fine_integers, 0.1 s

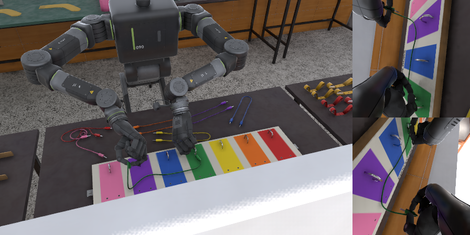R 706 -184 108, 78 -37 -50, 42 91 0, 0, tips 18 34 106, 19 55 108, 7 44 66, -10 41 60, -21 41 54. L 638 36 41, 31 45 -84, -82 57 0, 0, tips 17 -40 106, 19 -53 107, 7 -43 68, -9 -40 61, -21 -40 55. Base. Camera 1253 -177 748, -74 19 -65, 26 96 -1
70598,-18352,10842,4549,20539,-2679,32,1806,3412,10643,1915,5509,10800,650,4379,6650,-974,4104,5953,-2132,4051,5409,63760,3649,4062,-12072,23079,3554,0,1739,-3996,10586,1910,-5266,10696,656,-4313,6844,-943,-3979,6050,-2135,-3953,5479,0,0,0

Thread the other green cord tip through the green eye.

70535,-18292,10875,4548,20536,-2681,47,1774,3616,10515,1911,5104,10555,647,4383,6700,-984,4121,5919,-2093,4052,5413,64377,4091,5837,-10842,23723,3199,249,1739,-3496,10686,1810,-5866,10796,573,-4337,7265,-943,-3979,6250,-2122,-3887,5680,1,9,2
